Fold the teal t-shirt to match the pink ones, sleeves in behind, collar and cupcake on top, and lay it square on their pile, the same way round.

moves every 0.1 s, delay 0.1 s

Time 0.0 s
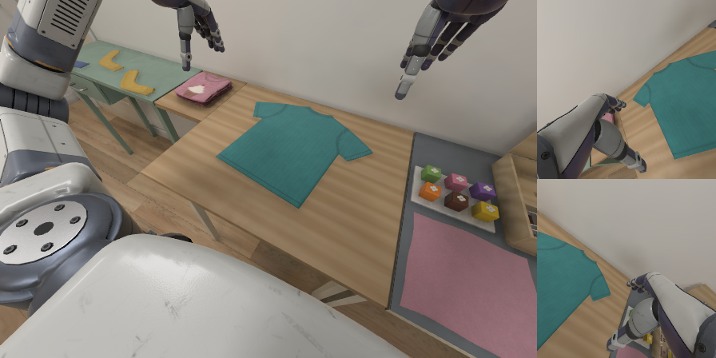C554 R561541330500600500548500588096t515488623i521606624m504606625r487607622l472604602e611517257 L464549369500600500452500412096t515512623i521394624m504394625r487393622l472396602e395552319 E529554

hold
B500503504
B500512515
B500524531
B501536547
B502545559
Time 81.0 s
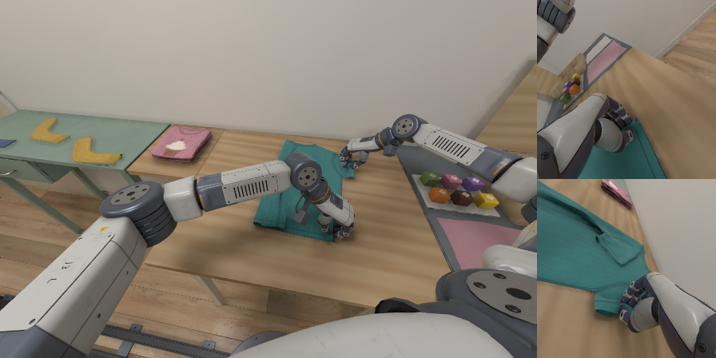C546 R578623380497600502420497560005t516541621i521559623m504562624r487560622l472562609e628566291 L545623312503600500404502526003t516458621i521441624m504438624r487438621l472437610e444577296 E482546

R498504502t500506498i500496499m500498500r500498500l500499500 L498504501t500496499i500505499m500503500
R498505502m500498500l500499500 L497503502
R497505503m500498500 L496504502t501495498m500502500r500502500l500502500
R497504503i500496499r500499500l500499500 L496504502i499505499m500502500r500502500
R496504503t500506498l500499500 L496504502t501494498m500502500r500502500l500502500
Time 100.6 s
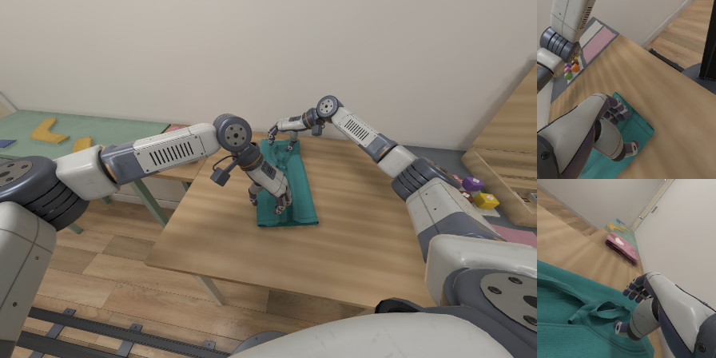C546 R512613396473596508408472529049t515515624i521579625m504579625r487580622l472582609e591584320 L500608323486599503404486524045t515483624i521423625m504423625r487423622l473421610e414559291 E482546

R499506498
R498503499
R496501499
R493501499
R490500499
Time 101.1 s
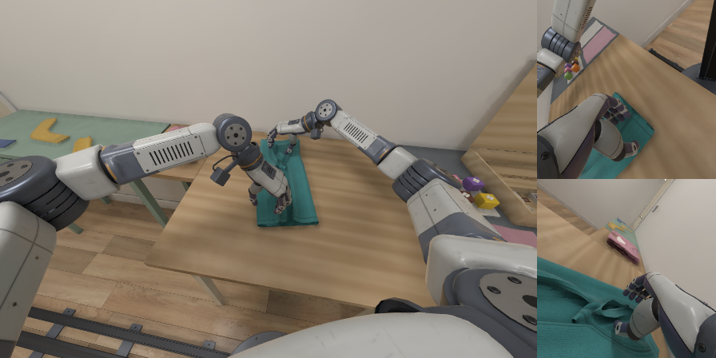C546 R511615396473596508408472529049t515515624i521579625m504579625r487580622l472582609e591584320 L500608323486599503404486524045t515483624i521423625m504423625r487423622l473421610e413559291 E482546

R489500499
R488500499
R489501499
R488501500
R489501500
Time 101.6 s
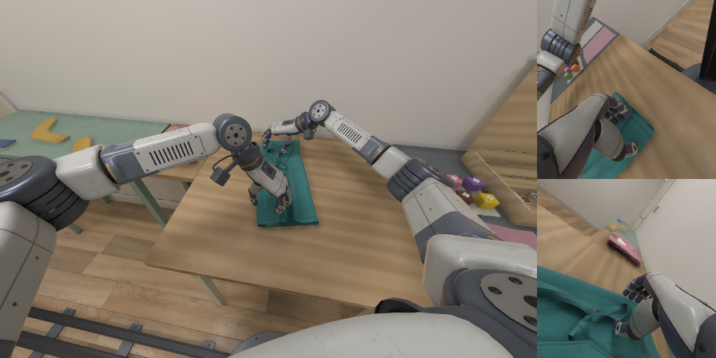C546 R505615395474596508408472529049t515515624i521579625m504579625r487580622l472582609e588584321 L500608323486599503404486524045t515483624i521423625m504423625r487423622l473421610e414559291 E482546

R489501499
R491501499
R491500499
R491501500
R490501499
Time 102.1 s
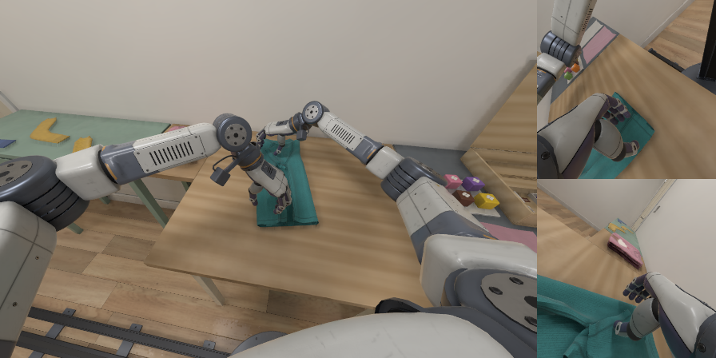C546 R501615395473596508408472529049t515515624i521579625m504579625r487580622l472582609e585585322 L500608323486599503404486524045t515483624i521423625m504423625r487423622l473421610e414559291 E482546

R490501499
R491500499
R490500499
R489500499
R487501499
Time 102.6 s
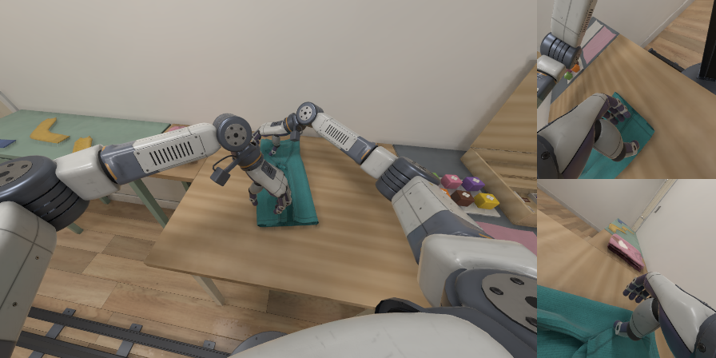C546 R495615394473596508408472529049t515515624i521579625m504579625r487580622l472582609e582585323 L500608323486599503404486524045t515483624i521423625m504423625r487423622l473421610e413559291 E482546

R487501499
R487501499
R488500499
R489500499
R490499500
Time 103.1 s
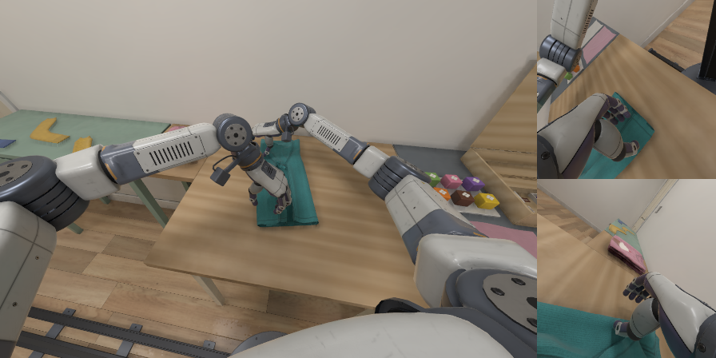C546 R489616394474596508408472529049t515515624i521579625m504579625r487580622l472582609e578585325 L500608323486599503404486524045t515483624i521423625m504423625r487423622l473421610e414559291 E482546

R491497501
R492493501e496494503
R494489501e497491504
R495484501
R496483501
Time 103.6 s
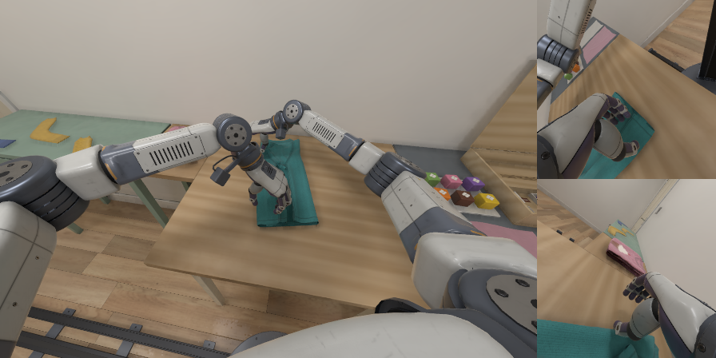C546 R486612394474596508408472529049t515515624i521579625m504579625r487580622l472582609e576583326 L500608323486599503404486524045t515483624i521423625m504423625r487423622l473421610e414559291 E482546

R497488500
hold
hold
hold
B499500496
B499500483
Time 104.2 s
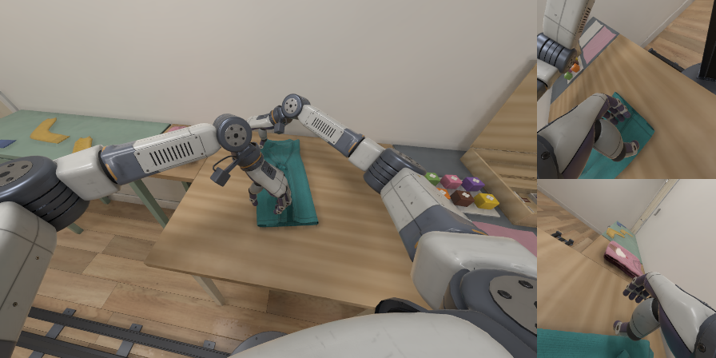C546 R485609394474596508408472529049t515515624i521579625m504579625r487580622l472582609e575582327 L500608323486599503404486524045t515483624i521423625m504423625r487423622l473421610e414559291 E482546

B500500465
Rt500499500 B501500448
B500500436
B500500432
B500500434
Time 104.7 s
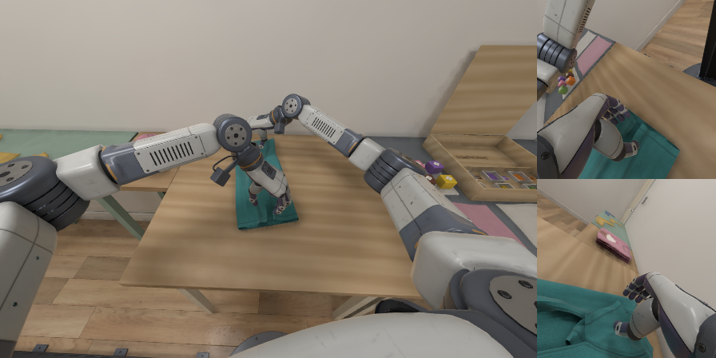C546 R485609394473596508408472529050t515514624i521579625m504579625r487580622l472582609e575582327 L500608323486599503404486525045t515483624i521423625m504423625r487423622l473421610e414559291 E482546

B500500444
B500500457
B500500475
hold
hold
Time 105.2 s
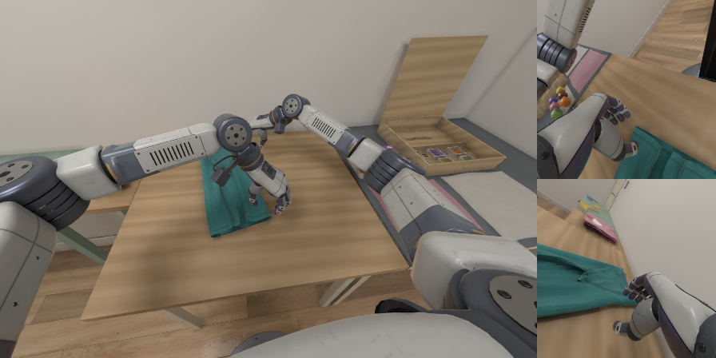C546 R485609394473596508408472529050t515514624i521579625m504579625r487580622l472582609e575582327 L500608323486599503404486524045t515483624i521423625m504423625r487423622l473421610e413559291 E482546

hold
hold
hold
hold
hold
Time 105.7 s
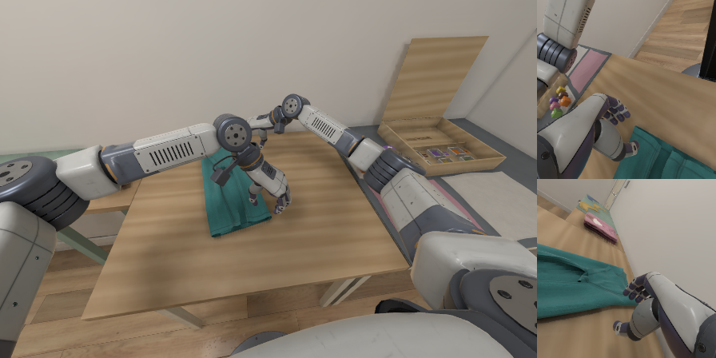C546 R485609394473596508408472529050t515514624i521579625m504579625r487580622l472582609e575582327 L500608323486599503404486524045t515483624i521423625m504423625r487423622l473421610e414559291 E482546

hold
R501499496500501500500 L498500500500497500500
R502498492499502500500t500501500 L496500500500494499500
R504497489499503499500 L494500499500491499500
R504496488498503499500 L493500499500490498500
R504496487498503499500 L492500499500489498500
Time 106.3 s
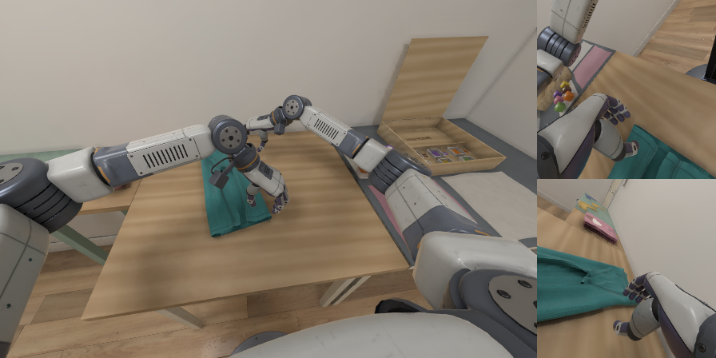C546 R486608391474596507409473533050t515515624i521579625m504579625r487580622l472582609e579581326 L498608323487599502402487514045t515483624i521423625m504423625r487423622l473421610e410559290 E482546

R504496486498503499500t500501500i500499500r500499500l500499500 L491500500500488498500
R505496484498504499500m500499500 L491500499500487498500
R505496483498504499500t500501500m500499500 L490500499500487498500
R505497482498504499500 L490500499500486498500
R505497482498504499500t500501500i500499500l500499500 L489500499500485498500e484495490
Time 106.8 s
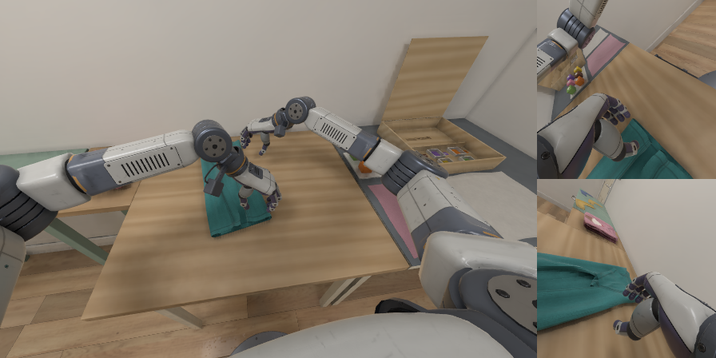C546 R489606383477597506411476539048t515515624i521579625m504579625r487579622l472581609e586581324 L494608322491600500401491492045t515483624i521423625m504423625r487423622l473421610e402559285 E482546

R505498480497505499500 L489500499499484498500e484492490
R505498479497505499500t500501500r500499500e514496495 L489499499499483498500e484494489
R504499479497505499500m500499500 L488500499500483497500e483496488
R504497480498505499500m499500500r500499500 L488499499500483497500e483496488
R504499478497505498500m500499500 L487501498500482498500
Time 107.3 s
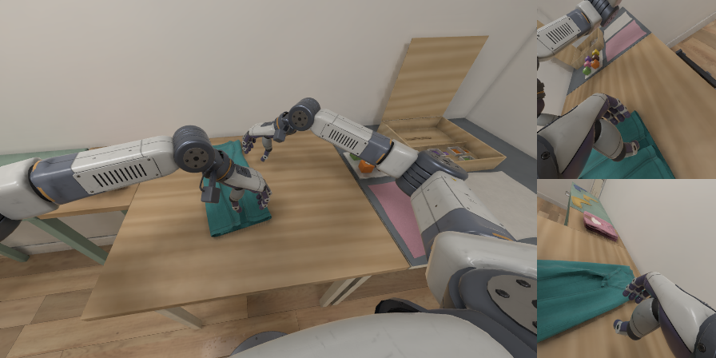C546 R491605373479598504415479548046t515516624i521578625m504578625r487578622l472580609e593579321 L488608322496600497407495464045t515483624i521423625m504423625r487423622l473421610e394556280 E482546

R504498478497505498500t500501500i500499500r500499500l500499500 L488500498500482498500
R504500477497506499500 L487500498500482497500
R504500477498506499500 L487500498500482497500
R504501477497505498500 L487500499500482497500
R503501477497505498500 L487501499500481498500
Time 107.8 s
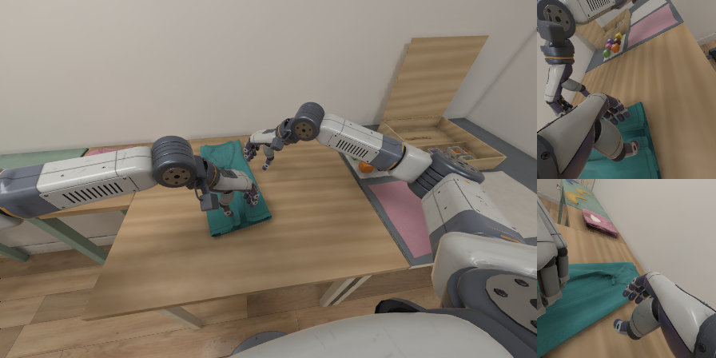C546 R493604361481598502419484557045t515517624i521577625m504577625r487577622l472579609e598578318 L482608321501600497422499437045t515483624i521423625m504423625r487423622l473421610e387555273 E482546

R502503477497505499500 L487502499499482498500
R502504477497506499500 L487503498499482498500
R503505478497505499500 L487504498500482497500
R502505478497505498500 L488504498500482497500
R502506478497505498500 L488505499500482498500
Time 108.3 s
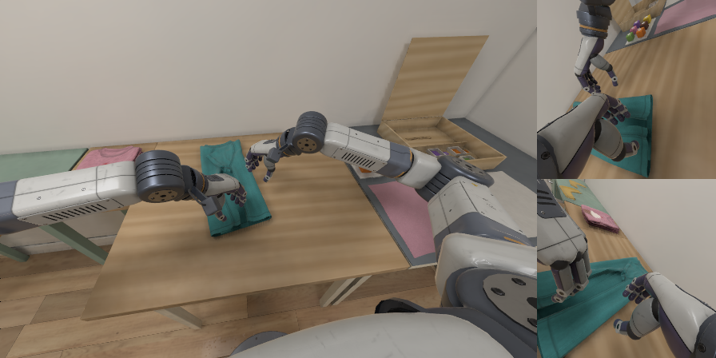C546 R495606350483599499425488565045t515517624i521577625m504577625r487577622l472579609e600579316 L476609320507600497445502416045t515483624i521423625m504423625r487423622l473421610e382558268 E482546

R502507479498505498500 L489505499500483498500e495502494
R502508480498505499500 L489506499500484498500e495503494
R502508480498505499500e503501497 L489505499500484498500
R501508481497505499500 L489506498499485498500
R501508482498504499500 L490505498500486498500
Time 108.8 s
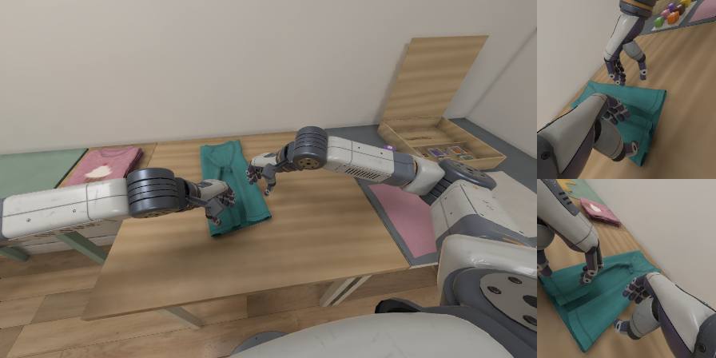C546 R496610340485599497431492572045t515517624i521577625m504577625r487577622l472579609e602580315 L471612320511599500471503404045t515483624i521423625m504423625r487423622l473421610e380560265 E482546

R500509483498503499500 L491506498500487498500
R500508484498503499500 L492505499500488499500
R501507485498504499500 L492505499500488499500
R501506487498504499500 L493505499500489499500
R500506489 L494504499500491499500
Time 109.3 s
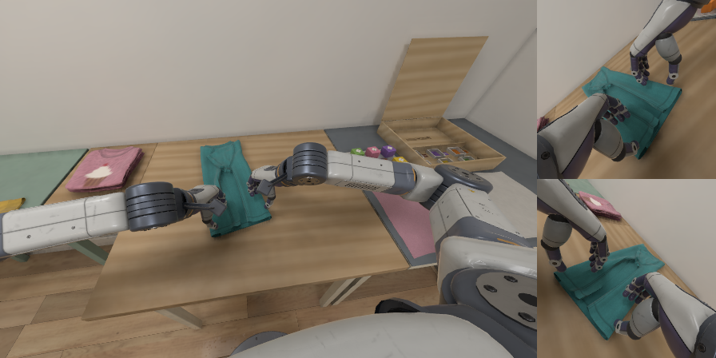C546 R496614332486599494435495576045t515517624i521577625m504577625r487577622l472579609e601583314 L467615319514599502492504400045t515483624i521423625m504423625r487423622l473421610e379564264 E482546

R500506490499502499500 L494504499500493499500
R500504494 L496502499500495499500
hold
hold
R500500500
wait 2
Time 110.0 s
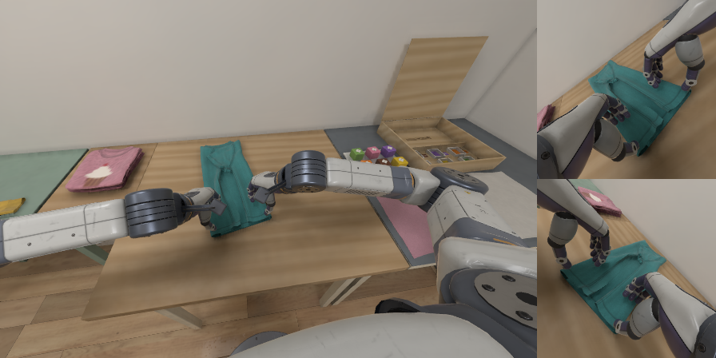C546 R496616330487599494437497577045t515517624i521577625m504577625r487577622l472579609e600584314 L465616319515599504499504400045t515483624i521423625m504423625r487423622l473421610e379565263 E482546

hold
L500501501
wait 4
R500503501 L500503501
R499506501 L500506501
R499509502 L500508501
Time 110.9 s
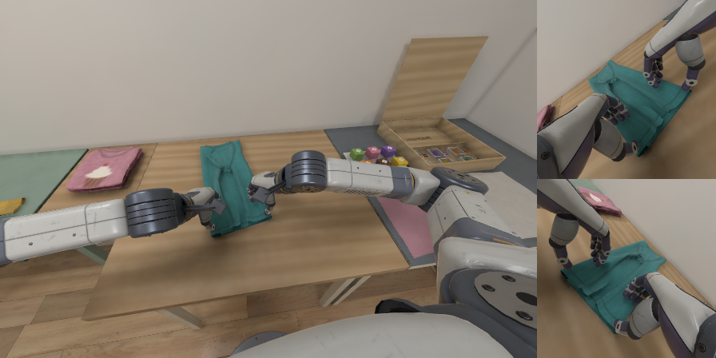C546 R496616330487599494437497577045t515517624i521577625m504577625r487577622l472579609e600584314 L465616319515599504499504400045t515483624i521423625m504423625r487423622l473421610e379566263 E482546

R498510502 L501509502
R499510503 L501509502
R499509502 L501509501
R499506501 L500507500
R499504500 L500505500
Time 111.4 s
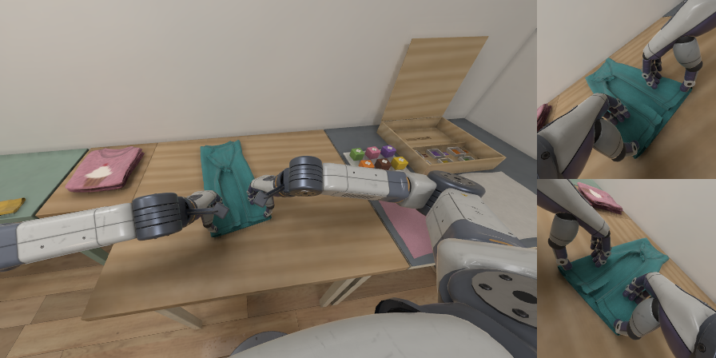C546 R495621331487599494437497577045t515517624i521577625m504577625r487577622l472579609e600586313 L465621320515599503499504400045t515483624i521423625m504423625r487423622l473421610e380569263 E482546

R499503500 L500504500
R499504500 L501504500
R500504500 L501504500
R500504500 L500504500499500500500
hold
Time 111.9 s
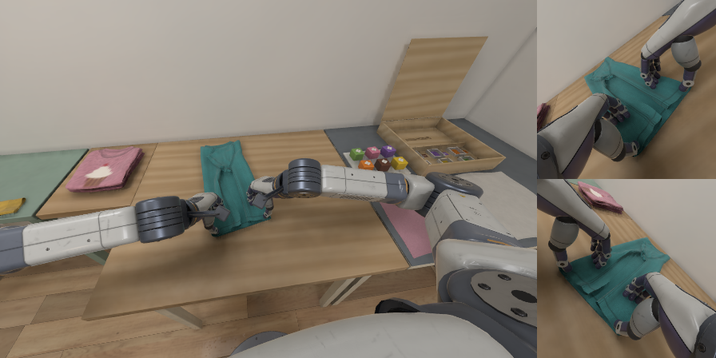C546 R495622331487599494437496577045t515517624i521577625m504577625r487577622l472579609e600587314 L466622320515599504499504400045t515483624i521423625m504423625r487423622l473421610e380570264 E482546

Lm500501500
Rt501500500 L500503500
R500503500r500497500l500497500 Lm500500501r500503500l500503500
R500503499t501507500i500496500m500499500r500494500l500494500 L501503500t501493500i500503500m500501500r500505500l500505500
R500503498t501513498i500493499m500497499 L501503499t501486498i500506499m500503499
R500503498t501518496i500491498m500495499 L502503498t501482497i500509499m500505499
R500503498t501515497i500492499m500494500r500497500l500497500 L502503498t501485497i500508499m500505500r500503500l500502500
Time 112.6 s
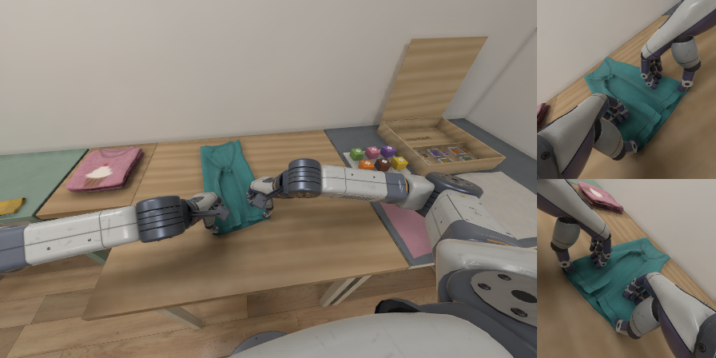C546 R495622331487599494437497577034t516525623i521572625m504575624r487572622l472574609e600587313 L466622320515599503499504400034t516475623i521427625m504424624r487427622l472426610e380570264 E482546

R500503497t501510498i500494499m500495500r500496500l500496500 L502502498i500507499m500505500r500504500l500503500
Rt500506500i500495500m500495500r500495500l500496500 L502502497t500494499i500505499m500505500r500505500l500505500
R500503497499500500500t500505499i500495499m500495499r500495500l500495500 L502503497t500495499i500505499m500505500r500504500l500505500
R500503497i500496500m500495500r500496500l500496500 Lm500505500r500504500
R500503496t500504499i500496499m500495500r500495500l500496500 L501503498t500497499i499504500m500504500r500503500l500503499
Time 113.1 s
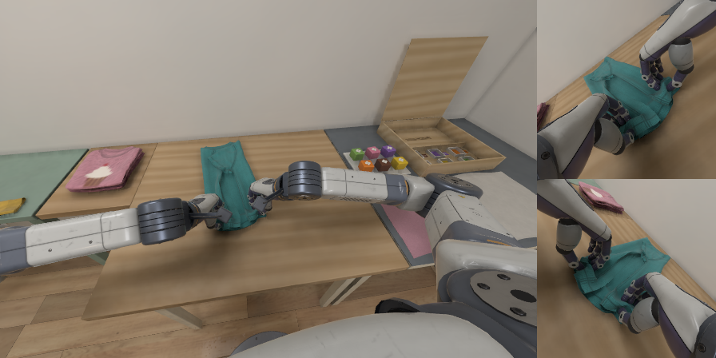C546 R495622330487599494437496577011t516539621i521562624m504568624r487566622l472568609e600587313 L467622319515599504499504400012t516461621i521437623m504431623r487433622l472432610e380570264 E482546

R500503496l500497500 L502503497t500497500m500504501r500503500l500503499
Rt500504500i500496500m500497500r500497500l500497500 L502503497i500503500
R500504497t500504499m500497500r500497500l500497500 L502503497t500496499i500503499m500503500r500503500l500502500
R501504497t500504499i500496499m500497500 L502503497t500496499i500504499m500503500r500503500l500503500
R501504496t500505499i499495499m500496500r500497500l500497500 L502504497t500496499m500503500r500503500
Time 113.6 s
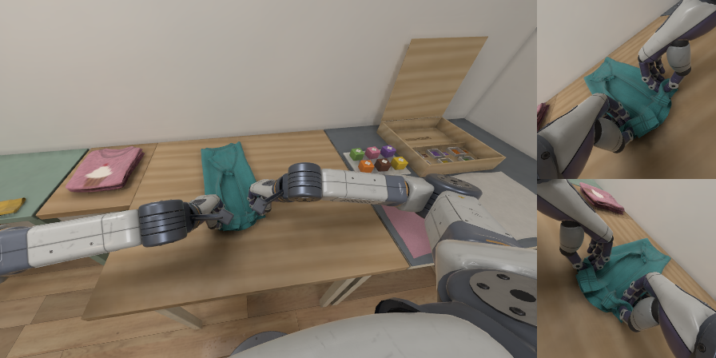C546 R495622328486599494437496577005t516541621i521560624m504563624r487562621l472563609e600588313 L468622318515599504499504400005t516458621i521440623m504436623r487438622l472435609e381571264 E482546

R501504496r500497500
Rt500506499i500495499 L501503497t500496498i500504499m500503500r500502500l500502500
R500504496t500507497i500494498m500496499r500497500l500498500 L502503497t500495498
R500504496t500507497i500493498r500497500 L503504496i500505499
R501504496l500498500
